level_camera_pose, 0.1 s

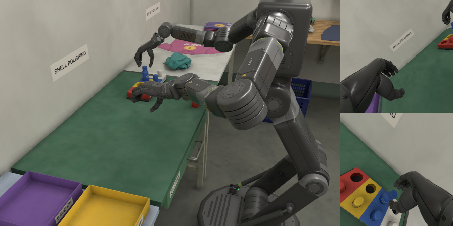R -144 647 1659, -6 100 1, -98 -6 17, 43, tips 15 18 124, 21 76 126, 4 76 125, -12 77 122, -27 79 109. L -97 572 1069, -41 87 26, 74 49 -46, 51, tips 15 -14 124, 21 -80 126, 4 -79 126, -12 -80 121, -28 -82 109. Base. Camera 1553, -1 50 87, 100 1 0
R464662665494600501402494517043t500500500i500500500m500500500r500500500l500500500 L476643517459587526574549454051t500500500i500500500m500500500r500500500l500500500 B500500500

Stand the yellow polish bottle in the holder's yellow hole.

R467657663494600501402494517043t499501500i500501500 L476643517458587526574549454051t500501500r500499500
